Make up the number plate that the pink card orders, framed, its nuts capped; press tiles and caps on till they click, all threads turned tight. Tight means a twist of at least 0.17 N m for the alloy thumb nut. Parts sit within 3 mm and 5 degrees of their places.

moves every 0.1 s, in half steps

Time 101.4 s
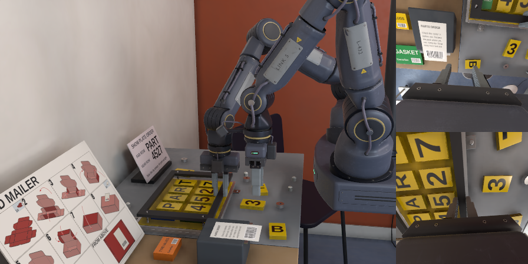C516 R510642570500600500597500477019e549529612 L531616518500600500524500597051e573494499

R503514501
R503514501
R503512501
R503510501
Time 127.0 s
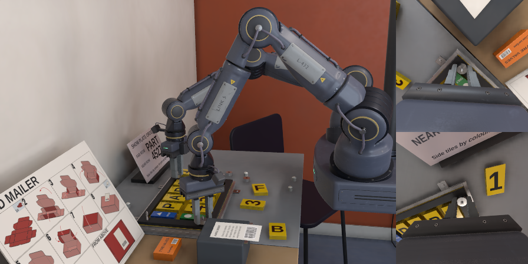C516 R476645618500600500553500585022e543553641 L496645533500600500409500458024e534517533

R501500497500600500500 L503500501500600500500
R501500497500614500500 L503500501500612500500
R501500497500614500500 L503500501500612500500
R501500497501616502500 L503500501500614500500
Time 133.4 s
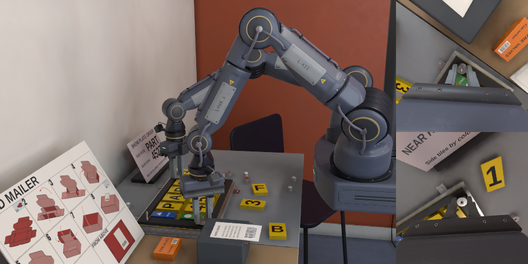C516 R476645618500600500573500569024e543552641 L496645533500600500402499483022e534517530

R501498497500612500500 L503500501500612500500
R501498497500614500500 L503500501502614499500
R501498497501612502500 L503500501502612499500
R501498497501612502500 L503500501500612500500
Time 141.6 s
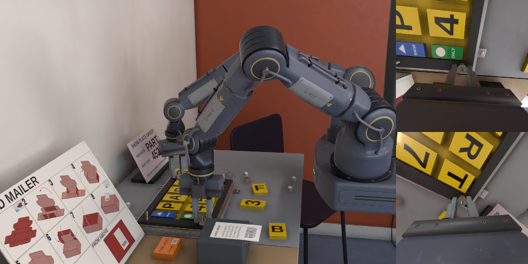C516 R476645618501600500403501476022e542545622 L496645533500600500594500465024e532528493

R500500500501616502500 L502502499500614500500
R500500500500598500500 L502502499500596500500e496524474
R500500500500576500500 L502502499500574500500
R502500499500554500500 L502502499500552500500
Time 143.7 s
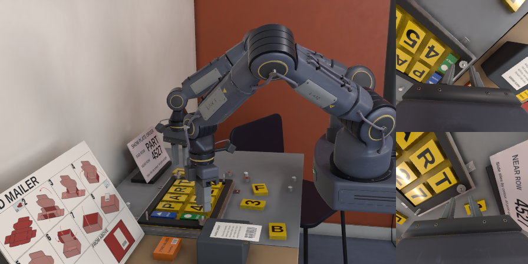C516 R480635624500600500420500560032e545536619 L498633536500600500542500409035e536527487

R565454582 L542460591500424500500
R571458594 L550476611500408500500e488474578
R573460594 L551486613500404500500
R573466592 L551494609499406498500
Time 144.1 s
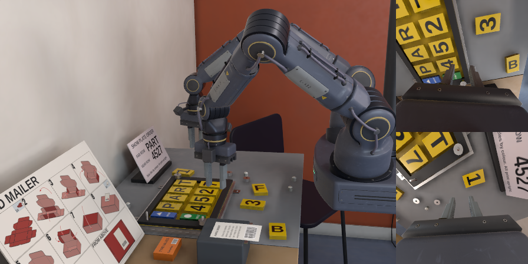C516 R495627643500600500420500560032e555521629 L508629559500600500590500455035e534520503

R573466594 L553496612499402498500
R574470591 L552502611500404500500
R575470593 L553506612500402500500
R569472589e549474554 L551510609500404500500
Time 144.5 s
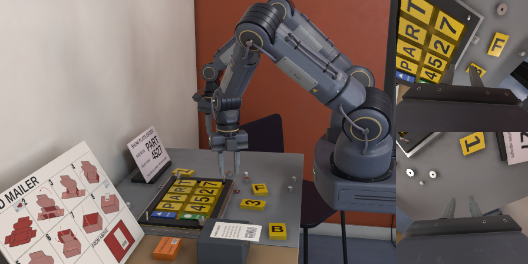C516 R511620664500600500420500560032e566512640 L519630583500600500597500525035e534517526

R565474582e545480549 L549514609500402500500
R554478567 L549520609500404500500
R542484552 L550526605503408501500
R528488534 L547534598503414501500e528526603
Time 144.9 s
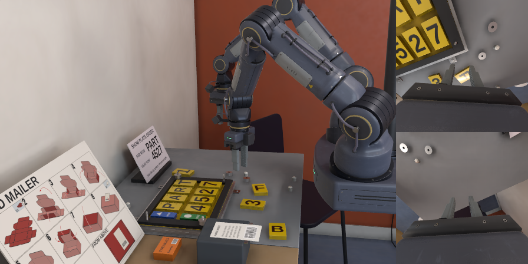C516 R521617678500600500420500560032e574508649 L529635607500600500558500581035e539519551

R518492519 L539540583500426500500
L529546562500444500500
L520548539502462499500
L511538517502480499500
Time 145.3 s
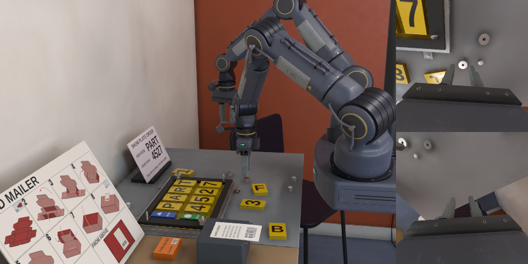C516 R523616679500600500420500560032e576507650 L535645619501600500524500597035e544526568

L503524503
L502510499
hold
L501498497
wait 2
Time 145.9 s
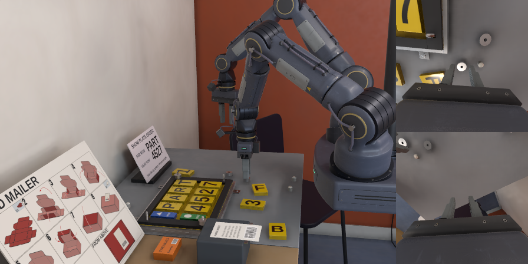C516 R523616679500600500420500560032e576507650 L535647620501600500523500597035e544529570

hold
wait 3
L501510497501500502500
L501518497
L502516499
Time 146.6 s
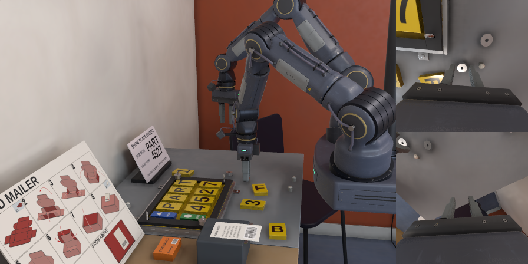C516 R523616679500600500420500560032e576507650 L535649619500600500523500597035e544530571

L502510499500500500465
hold
hold
hold
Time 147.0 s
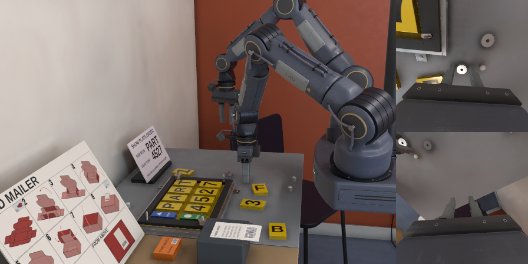C516 R523616679500600500420500560032e576507650 L535651620500600500523500597034e543531572

hold
hold
R502498495500500500503 L501496497
R501502487500496500500 L501488497
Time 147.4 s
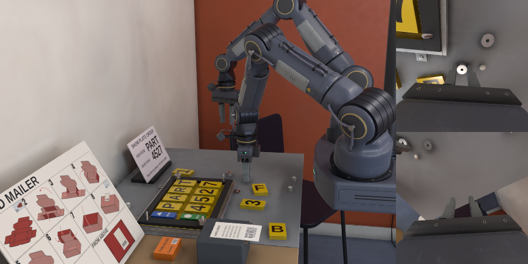C516 R523616679500600500420500560032e576507650 L535651619500600500523500597024e543531571

R499508477500490500500 L499474496500498500500
R500518461500470500500 L488454485500488500500
R499526449500446500500 L473440470500474500500
R500528444500426500500 L452436450500454500500
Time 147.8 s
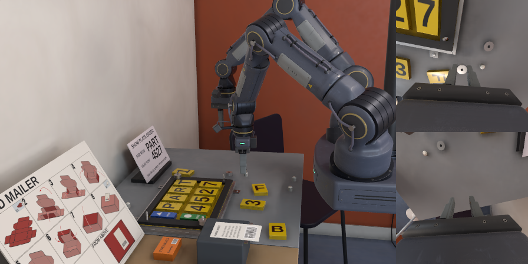C516 R522621670501600500406500534035e575507649 L531640615500600500509500600024e544524566

R499526449501414502500 L437442432500438500500
R500524455501408502500 L427452423500428500500
R500522457500404500500 L421462419500422500500e488474442
R500518461499406498500 L418472418500422500500
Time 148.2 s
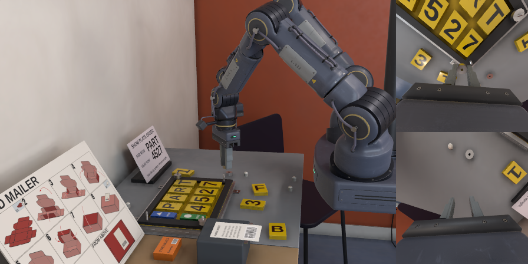C516 R522626661500600500406500465035e574509651 L514631599500600500455500590024e543516554

R499518464500404500500 L417476414500420500500
R499518466498406501500 L420482416500422500500
R502516467500406500500 L417486414498420501500
R501516470500404500500 L415492415498418501500
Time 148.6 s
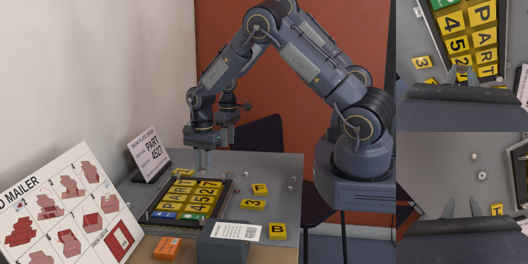C516 R521630654500600500451500413035e573512654 L496627581500600500412500548024e540514545

R499516470500406500500 L418496416501420502500
R501516470500406500500 L418498416501420502500
R502516471500406500500 L418500416500422500500
R500516472500404500500e492524524 L417506414498420501500e464538480
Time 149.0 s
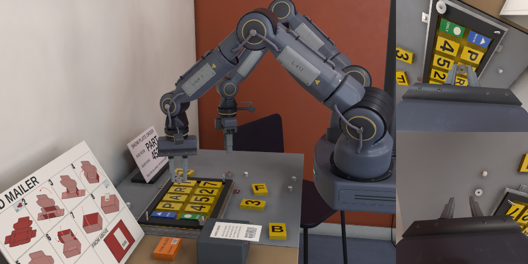C516 R521634648500600500520500402035e571515657 L477627563500600500400500490024e535518541

R501516474500404500500 L420514416498420501500
R501516474500404500500 L424518420500426500500
R501516474500404500500 L432522430501434502500
R501516474500406500500 L449528447499448503500
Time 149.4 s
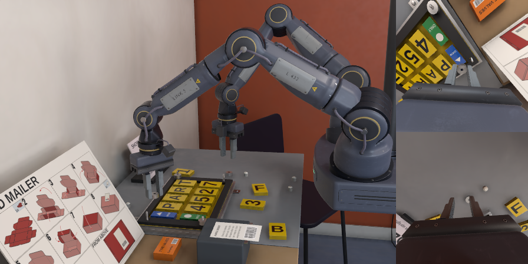C516 R521638642500600500580500440035e569520661 L461632547500600500420500440024e527529536

R501514476500406500500 L464530463498464501500
R502516478498406501500 L481526479500482500500
R502518478498406501500 L494520491501492502500
R502518478500412500500 L502510499501498502500
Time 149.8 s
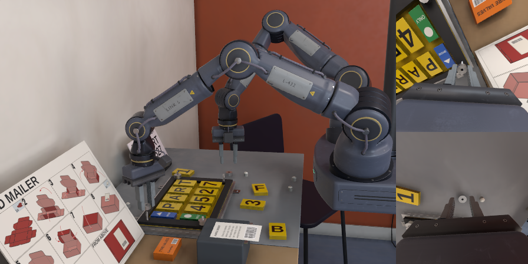C516 R521642637500600500600500506035e567525665 L458638543500600500428500430024e523536536

R501516480500418500500
R500516485500432500500
R500516489500448500500
R501514491501468502500
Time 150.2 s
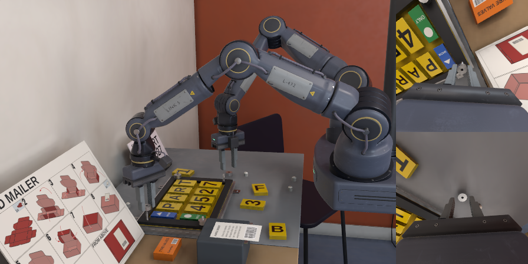C516 R520646634500600500587500550035e565530666 L458638543500600500428500431024e523536536

R502512495501484502500
R503508497500494500500
R502502499
hold
hold
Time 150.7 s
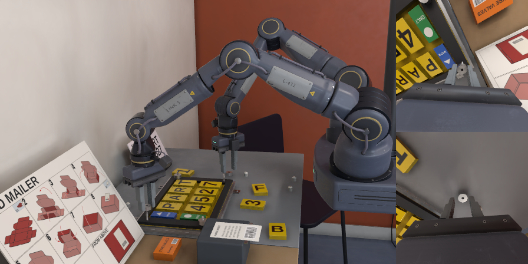C516 R520647634500600500584500554035e564532666 L458638543500600500428500431024e523536536

hold
hold
hold
R503498501
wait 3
R503506501
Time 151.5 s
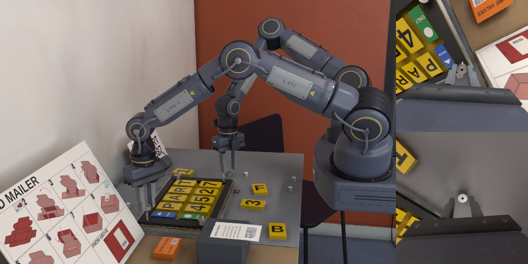C516 R521647634500600500584500554035e564532666 L458638543500600500428500431024e523536536

R503512503
R503514501
R502512499
R502510499
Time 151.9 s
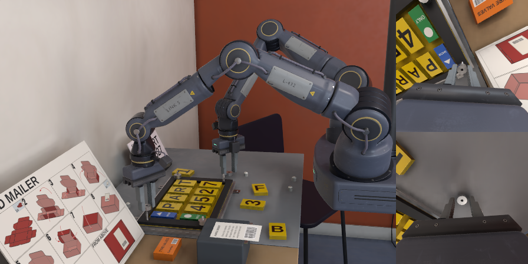C516 R521650634500600500584500554035e563533666 L458638543500600500428500431024e523536536

R502506499500500500465
hold
hold
hold
